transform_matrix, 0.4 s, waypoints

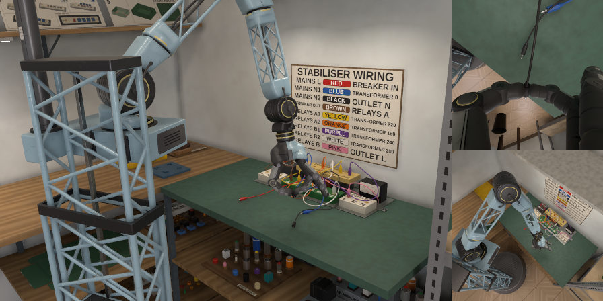R 353 -397 967, -12 -19 -97, 47 -88 12, 4, tips 0 -16 158, 30 101 174, 0 11 160, -30 95 176. Camera -857 -791 1505, 85 45 -29, 45 -89 -5
matrix: 0.878 0.465 -0.115 0.353 0.440 -0.877 -0.192 -0.397 -0.190 0.118 -0.975 0.967; gripper: 0.004; thumb: 0.000 -0.016 0.158; index: 0.030 0.101 0.174; middle: 0.000 0.011 0.160; ring: -0.030 0.095 0.176

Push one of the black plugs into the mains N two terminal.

matrix: 0.985 0.083 -0.150 0.389 0.065 -0.991 -0.119 -0.364 -0.158 0.108 -0.982 1.050; gripper: 0.000; thumb: 0.000 -0.002 0.149; index: 0.030 0.107 0.170; middle: 0.000 -0.013 0.144; ring: -0.030 0.096 0.176
